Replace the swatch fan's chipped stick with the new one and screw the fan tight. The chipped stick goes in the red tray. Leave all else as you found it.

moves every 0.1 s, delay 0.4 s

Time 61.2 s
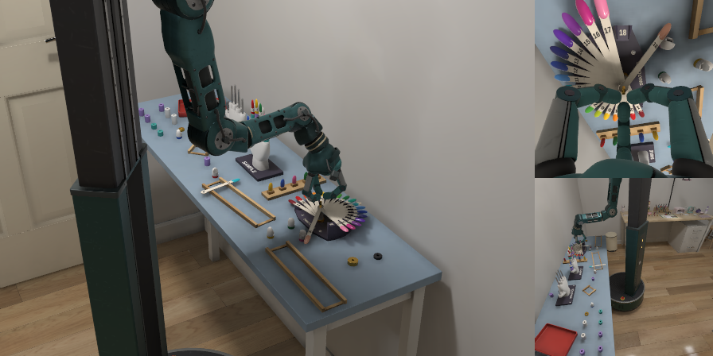C530 R533751658501600500403500523009t500487636i512507635m489506636e467682619

R504500460499522500500i496497500
Rt500502498i498499498m502499498
R500500500499501500500t500503498i497499498m503498498
hold
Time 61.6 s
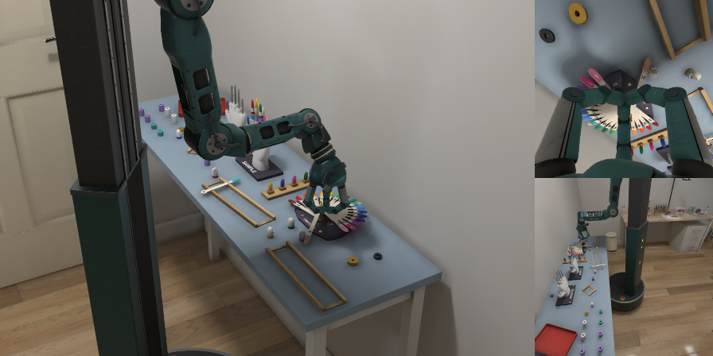C530 R535749636500600501421499561000t500492637i508505637m493504637e465682615

hold
hold
R499500511503502499500
R497500525506503498500t500499499i500500499m500500499
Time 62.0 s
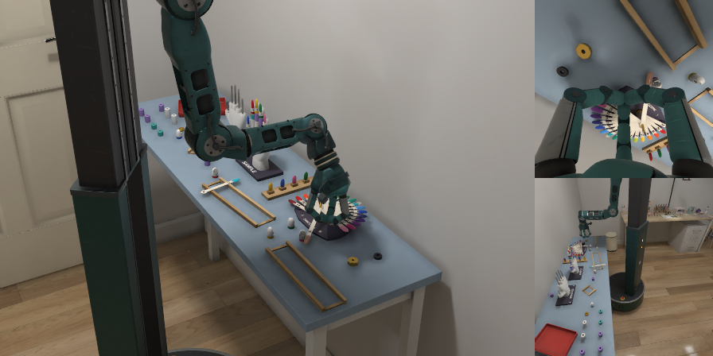C530 R536749630500600500430500572000t500493637i508504637m493504637e465683614

R496499535508504497500t500493499i505503499m494503499
R496499539510505496500t500489499i508505499m491505499
R496499540511505496500
R496501539510505496500
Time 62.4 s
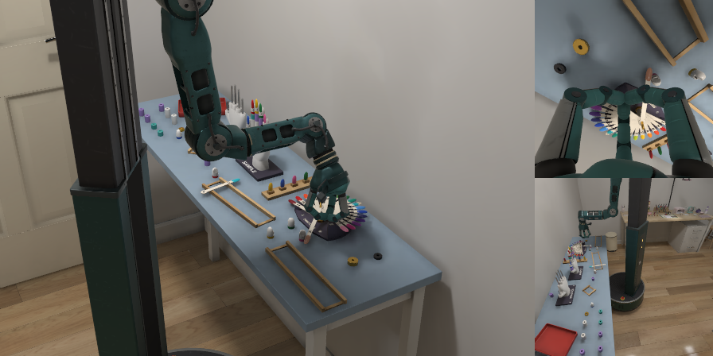C530 R536749633501600503431498573000t500493638i508504637m493504637e465683614

R497505532508504497500
R498509523506503498500
R499507513504501499500
R500502504502500500500
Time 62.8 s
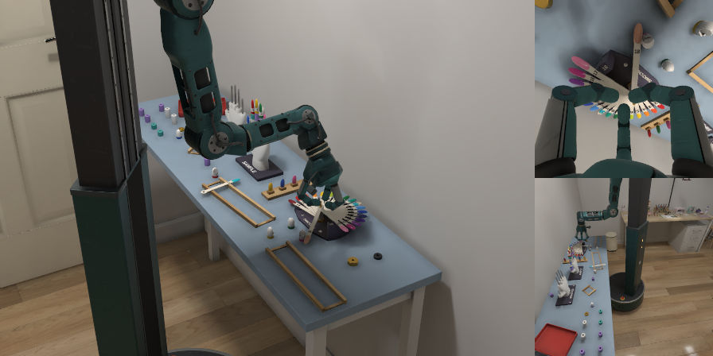C530 R534749650507598517436491577018t500483637i515508636m485508636e465682616

R500500500
hold
R500501499
R500506499
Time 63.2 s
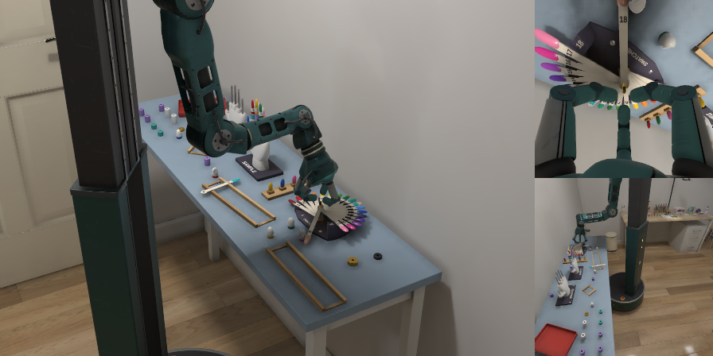C530 R533752659510597524439487578020t500482637i516509636m484509637e466682618

R499511499501499499500
R500511500
R500509500
R500508500
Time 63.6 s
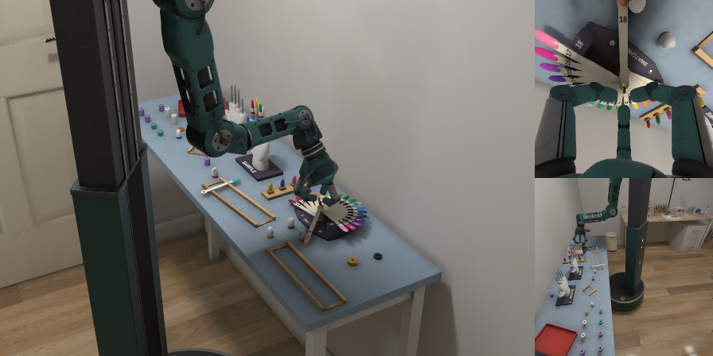C530 R533752659510597524439487578020t500482637i516509636m484509637e466682618

R500508500
R500506500
R500503500
hold
